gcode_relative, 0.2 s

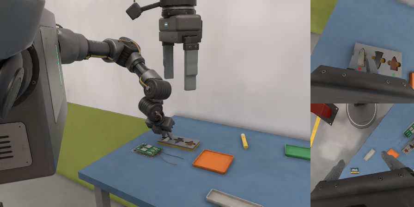R 378 -78 389, 0 0 -100, 0 100 0, 110. L 512 417 34, 45 42 -79, 69 -73 0, 22. Base. Camera 198 -549 488, 25 92 -29, 96 -27 -3

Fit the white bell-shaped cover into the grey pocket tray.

T2 G91 G1 X0.1 Y0.2 Z8.1
